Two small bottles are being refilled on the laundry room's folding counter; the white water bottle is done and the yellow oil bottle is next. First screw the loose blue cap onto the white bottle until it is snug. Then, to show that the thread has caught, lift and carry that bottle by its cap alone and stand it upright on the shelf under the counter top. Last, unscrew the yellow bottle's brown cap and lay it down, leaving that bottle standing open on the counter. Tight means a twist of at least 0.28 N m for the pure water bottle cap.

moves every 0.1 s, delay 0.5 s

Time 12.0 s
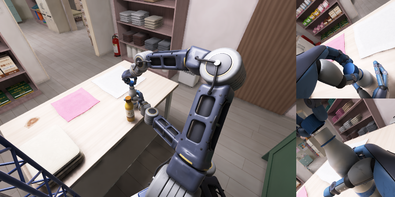C543 R471647412408506539539500592081t513490603i518589604m503590605r489590602e547641301 L476621409507598520595500468022t515480604i521446605m506445605r491464547e551554333

L501503500
L500503500
L500504499
L499505499
L500505499
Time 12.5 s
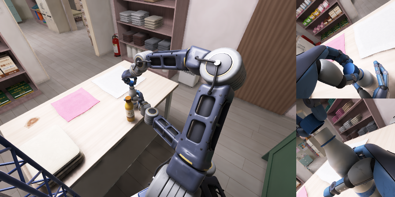C543 R471647412408506539539500592081t513490603i518589604m503590605r489590602e547641301 L476621409507598520595500468022t515480604i521446605m506445605r491464547e551554332

L500504499
L499504499
L499504498
L500505498
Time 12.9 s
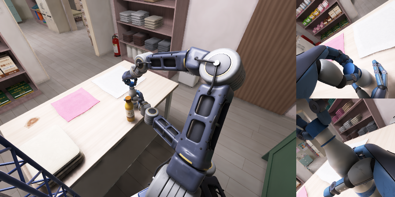C543 R471647412408506539539500592081t513490603i518589604m503590605r489590602e547641301 L477623409507598520595500468022t515480604i521446605m506445605r491464547e551555333

L500499499t501472490
hold
hold
hold
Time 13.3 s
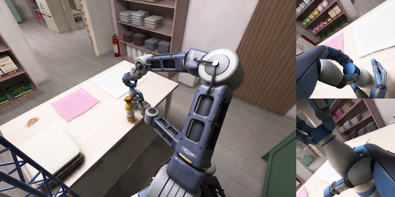C543 R471647412408506539539500592081t513490603i518589604m503590605r489590602e547641301 L476626410507598520595500469022t515480604i521446605m506445605r491464547e551556334

hold
hold
Rt500502501i500498501m500498500r500498500 L500499498500501500500
Rt500512501i500488501m500488500r500488500 Lt503462481i496519492m498520490
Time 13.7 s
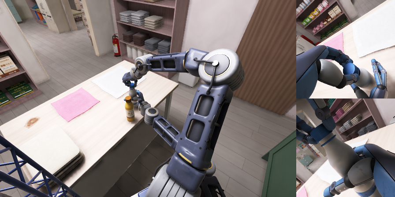C543 R471647412408506539539500592081t513490603i518589604m503590605r489590602e547641301 L477625410507598520595500468022t515480604i521446605m506445605r491464547e551556334

Rt500511501 L499499499500501500500t504459478i495521491m498521489
Rt500513500i500488500m500488500r500489500 Lt504457477i495523490m498524488
Rt500511500i500490500m500488500r500489500
Rt500512500i500489500m500488500r500488500
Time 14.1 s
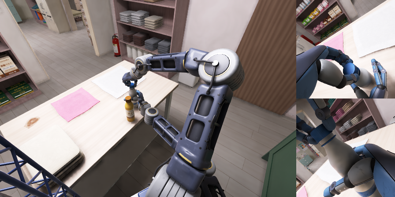C543 R471647412408506539539500592081t513490603i518589604m503590605r489590602e547641301 L476625409507598520595500468022t514480604i521446605m506445605r491464547e551556334

Rt500513500i500488500m500488500r500488500 L500500499t502457477
Rt500512500i500489500m500488500r500488500 L500500499500502499500t502459479i496521491m498522488
Rt500510500i500488500m500488500r500488500 L499500499500513499500t502460481i495519492m498521489
Rt500510500i500487500m500488500r500488500 L499501499500525500500t503462482i497519493m498520490
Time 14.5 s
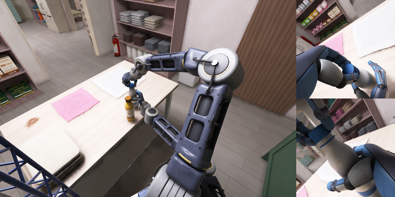C543 R471647412408506539539500592061t513503604i518575605m503577605r490577602e547641301 L476625409507598519594500467021t516479604i517446605m503446605r491464547e550555334

Rt500502499i500498499m500500499r500495500 L499501498500530500500t502462483
Rt502516495i500493497m500500498 L499501498500530500500
Rt504532486i499485493m500497496 L499501499500530500500t502463483i499519492m496519491e442481482
Rt505539480i499480491m500491496 L499500499500530500500t502465485i498516493m496517492
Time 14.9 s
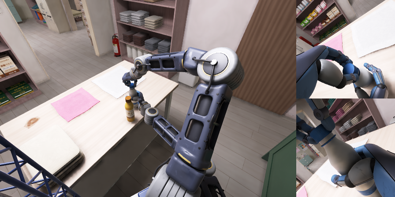C543 R471647412408506539539500592033t513517605i518562606m503562605r490562602e547641301 L477625410508598519593499463022t514480604i517446605m506446605r491464547e550554333

Rt504532484i499483493 L499500499500531500500t502467487i498515494
Rt503530486i500481493m500493499r500497500 L498500499501532500500
Rt503527488r501492497 L498500499501534499500t503466486
Rt504528487r501491497 L498500500500541499500i496516494m497518491
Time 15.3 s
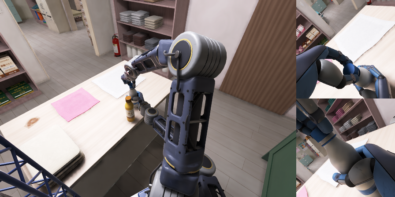C543 R471647412408506539539500592021t513522603i518554604m503557604r490555602e547641301 L477625410515598514569499428022t513481605i519447606m509446605r491464547e527540325

Rt504530485 L499499500500549500500
Rr500496499 L499499499501552500500
L498500499500553500500t503463483i498518493m501520490
L498500499500553500500t503460481i498520492m502521490
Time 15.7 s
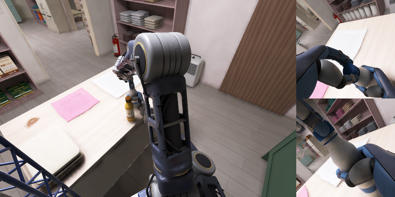C543 R471646412408506539539500592008t513529601i517551602m503548601r489555603e547641301 L477625410520598506529500404022t513480604i521447605m507445605r491464547e507538320

Rm500498499 L499499499500553500500t503459479m501522489
L499499499500552500500t506460481m495522489
Ri500483494m501498498 L499499499500550500500t508463483i494515493m495521490
L499499498499543500500t509465485i494514494m497520490
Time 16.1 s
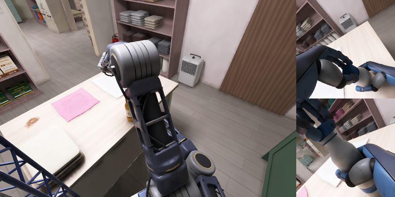C543 R471646412408506539539500592008t513528601i517551602m503547601r490552601e546641301 L477625410519598491457500410021t513480604i519447605m502446605r491464547e492545326

L499499498499532501500t510467487i495513495m495519492
Ri497484495 L499499498500518501500t510468488m496518492
Lt507467486m500519491
Ri496482493 Lt504465485i497516493
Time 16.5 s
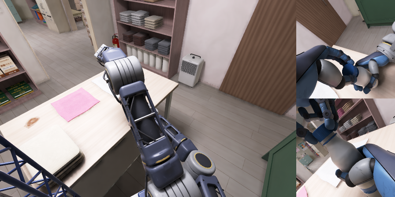C543 R471646412408506539539500592008t513528601i517551602m503546601r490552601e547640301 L477625410507598481406500467020t508480604i523450605m508444605r491464547e483562339

hold
Lt502475492i498511496m500513495
Rt505530485i501483494m500500501 L498498499500501500500t501493499i500503500m501504499
L498498499500502500500t501502500i501499500m501499500
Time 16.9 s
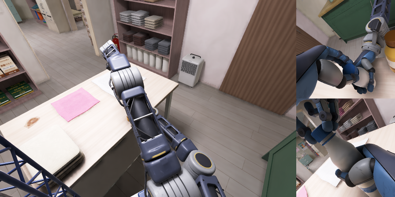C543 R471647412408506539539501592008t513528601i520551603m504546600r490552601e547640301 L477626409499598479400500506021t514481605i521448605m505445605r491464547e482577349

Lt501503500i500497500m500497500
Lt501504500i500494500m500495500
Rt505529486m500498499r500496499 Lt500508499i500487499m500488500r500501504
L499499498500497501500t499505500i499488500m500488500
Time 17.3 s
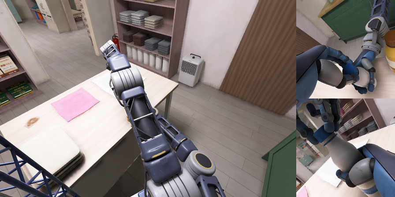C543 R471646412408506539539500592007t512529601i515551602m504546600r490551601e547641301 L477626410499598479400501506021t514481605i520448605m505445605r491464547e482577349

L499499498501485501500t498502500i499493500m500492500r500501505
L499498498503471501500i499499500m500499500r500501504
L499498498504459501500t499498500m500503500r500501504e505449468
L499498498504452501500
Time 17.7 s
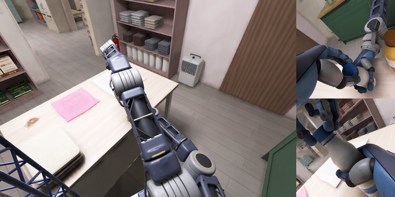C543 R472646413408506539539500592008t512529601i517551602m504546601r490551601e547641301 L477625410499598479400501508030t515484605i521443606m505441605r491464547e482578350

L499499498504449502500
Ri500484495m500498498 L499499498503448503500
L500499498503448503500
L499499497502449504500
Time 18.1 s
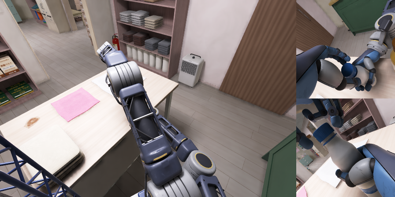C543 R472646412408506539539500592007t513528601i517551602m504546601r490551601e547640301 L477626409504598482403499477042t513488605i520434605m505432605r491466553e482569344

Ri499482493 L499500497501451504500
L500500498501453504500
L500499499500460503500
Ri500484495 L500499499499467503500
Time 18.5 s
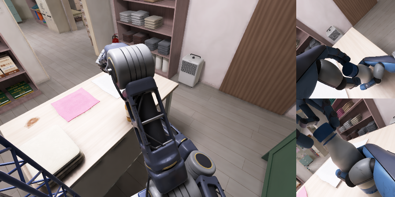C543 R472647413408506539539500592007t513528601i517551603m504545600r490551601e547641301 L477626410511599493448500415040t513487605i520434605m505434605r491466555e489548329

L500499500499469503500
L500499500499469502500
L500499499499469502500
L500499499499466502500
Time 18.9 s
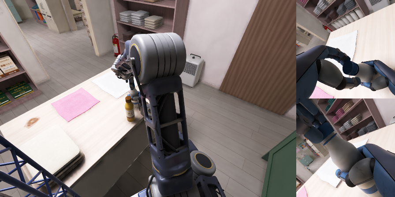C543 R472647412408506539539500592007t513528601i517551602m504545599r490551601e547641301 L477626409508600501518500402040t513487605i520434605m505434605r491466555e504538320

L500498500498463502500
Rt504529487i498483494m500498499 L500497500498467502500
L500497500499474502500
L499498499499484501500
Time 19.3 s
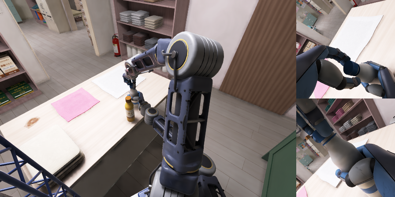C543 R472647412408506539539500592007t513528601i518552603m504545599r490551601e547641301 L477626409504600502561499421040t513487605i520434605m505434605r491466555e526541325

hold
hold
Rt503529487i501484495m500497498r500496499
hold
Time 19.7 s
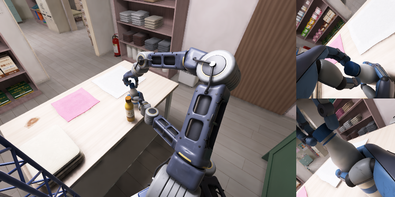C543 R472647412408506539539500592007t513528601i517552603m504545599r490551601e547641301 L477626409500600501592500460040t513487605i520434605m505434605r491466555e551558336

Ri500482494
hold
L499500499
Ri501484495
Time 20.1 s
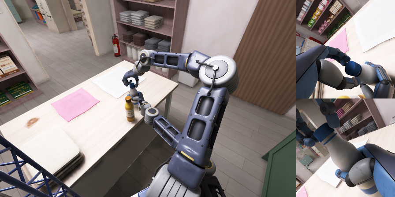C543 R471647412408506539539500592007t513528601i516552603m504545599r490550601e547641301 L477625409500600500595500469040t513487605i520434605m505434605r491466555e554563339

hold
hold
Rt503529487i500482493 L500498501501501500500t500498500i500502500m500502500
L500498503501502500500t500495500i500505500m500505500
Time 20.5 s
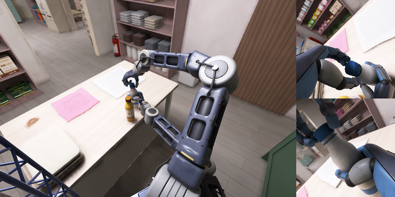C543 R472646412408506539539500592007t513528601i515552603m504544599r489550601e547641301 L477626409500600500595500469040t513487605i520434605m505434605r491466555e554563339

hold
Ri501485495r501496498 Lt500495500i500505500m500505500
Lt500496500i500505500m500505500
L500498499500502500500t500496500i500505500m500505500
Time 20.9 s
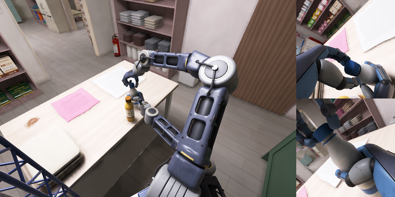C543 R471647412408506539539500592007t513528602i517552603m504544599r489549600e547641301 L477626410500600500595500468040t513487605i520434605m505434605r491466555e554563339

Rt502528487i500484495m500497498r500498499 L500498499500512500500t500496500i500505500m500505500
L499499499500524500500t500499500i500501500m500501500
L499500498500533500500t501482495i499508498m500507497r500500499
L499500498499538500500t503466486i498515495m500515493r500500498
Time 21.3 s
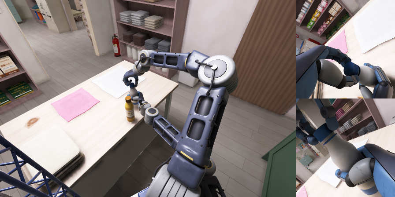C543 R471647412408506539539500592007t513528602i516551602m504544598r489549600e547641301 L477626411500600500594501467029t513482605i520440605m505440605r491466555e553563339

L500499499499538500500t506457476i497521491m499520489
L500498499500535500500t505459477i497521491m499520490r500500498
L500498499501533499500t505459477i496523491m499522489r500500498e445484482
L500498499500533499500m501521490r500500498
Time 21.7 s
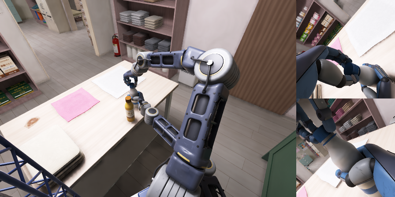C543 R471647412408506539539500592007t512528601i517552603m504544598r490549600e547641301 L477626411499600500583500444026t513481605i520443606m505443606r491466555e549556336

L500498499500534500500r500500498
L500498499500535500500
L500498500500540499500r500500498
L500498500500545499500
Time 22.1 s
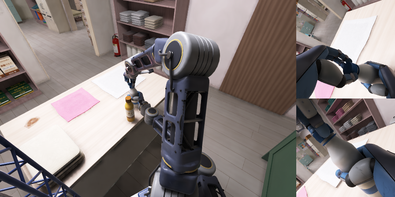C543 R471647413408506539539500592007t512528601i517552603m504544598r490549600e547640301 L477626410499600499542500409021t513477604i520443605m504444605r491466553e524540325

L499497499500541500500t501459476i503524490r500499498
L499497498500534500500
L499498498500529500500t499459476r500499498
L500498498499526500500i495521492
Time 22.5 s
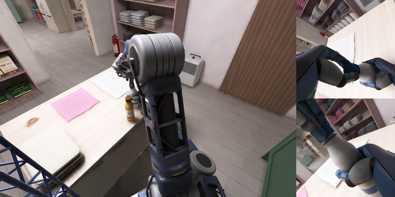C543 R471646412408506539539500592007t512528601i517552603m504544598r490549600e547640301 L477626410499600500490499400021t516478604i514443605m504445605r491466551e504538321

L500498498499525500500
L500497498499525500500
L500497498499520500500t495460477i495524490r500499499
R500499499500500500500t502528488m500497498 L499499499500498500500
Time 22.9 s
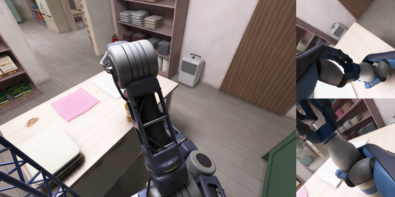C543 R471646412408506539539501592007t513528601i517551603m504544598r489549600e547640301 L477626411499600501437500422021t517478604i523445605m505445605r491465549e491544325

Lt490461478m501517491
hold
Lt490460477i494522491
hold
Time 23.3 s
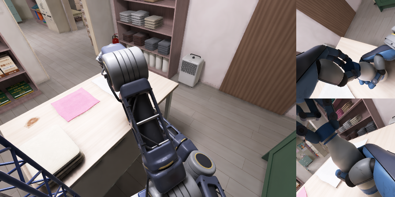C543 R471646412408506540540501592007t513528601i517551603m504543598r489549600e547641301 L477626411500600501414500450019t523476604i520442606m503447604r491465547e485551330

hold
L500498498499504500500
L500498498499508500500t490460477
hold
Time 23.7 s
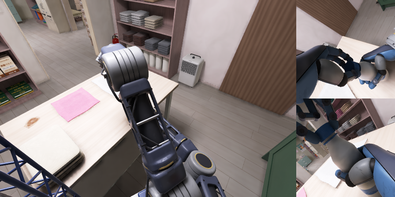C543 R471646413409506541541501591007t513527602i517551603m504543597r489549600e547641301 L477626411500600502417501445019t522477604i524443605m505446605r491464547e485551330

L500498498500503501500
hold
L499498498499502500500
hold
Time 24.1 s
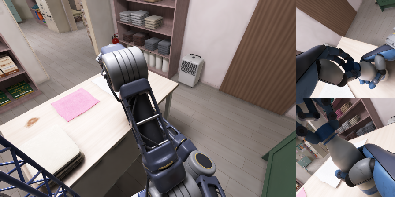C543 R472646413409506541541501591006t513528602i517551603m504542597r489549599e547641301 L477626411500600501415501447020t521477604i525443605m505446605r491464547e485551330

hold
L500498498499502501500t495463481i493519493m500517492
L500498498499503501500t495484495i496508498m500507497
Lt500501500i501500500m500499500
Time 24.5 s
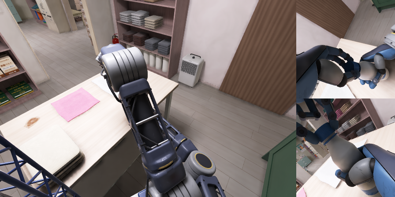C543 R472646413409506541541501591006t513528602i517550602m504542597r490548599e547641301 L477626411500600502414501450020t520477604i525443605m505445605r491464547e485551331

Lt499503500i502498500m500497500
Lt499504500i502496500m500494501
L500499499500501500500t495512499i499488499m500486500r500501503
Lt493512500i497490500m501486500r500502505
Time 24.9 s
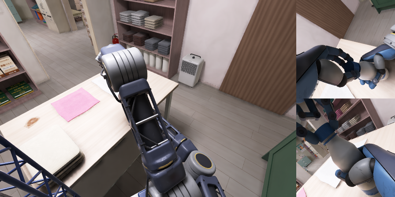C543 R471646413409506541541501591005t512528602i517550602m504541596r490548599e547641301 L477626411500600501413501450020t520477604i524443605m505445605r491464547e485552331

L500499499500498500500t494507500i496495500m501493500r500502507
Rt504529487 L499499499498487499500t496501500i496500500m501500500
L499499499496473497500r500500504
L499499499494461494500
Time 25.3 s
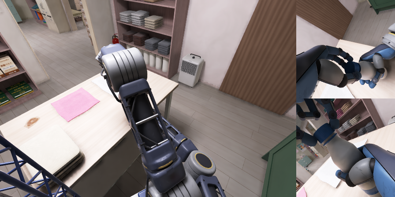C543 R472646413409506540540501591005t511528602i517550602m504541596r490548599e547641301 L477626411500600501412500452028t520481604i525440605m504441605r491464547e485552331

L499499498494454492500t499499500
L498499498495451491500
L498498498497451490500
L498499497499455490500
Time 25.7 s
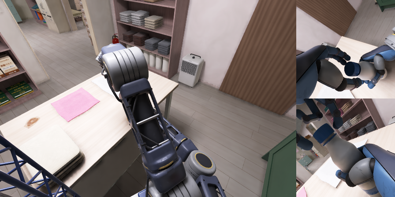C543 R472646413408506540540501592005t511528602i517550602m504541596r490548599e547640301 L477626411501600499420500440044t514489604i521432605m505432605r491466554e485551330

L498499496500460492500
L499499497501469494500
Rt505529486m500500501 L500499498502478496500
L499499499501488498500
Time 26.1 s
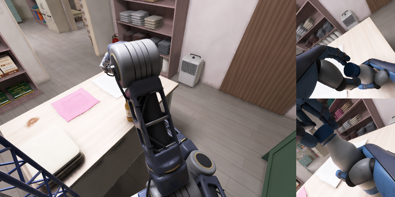C543 R471646413408506540540501592005t511528602i517550602m504541596r490548599e547640301 L477626411516599496478500403043t513488604i520433605m506433605r491466555e492544325

L499498499
hold
Rt504528487i500486496m500499499
hold
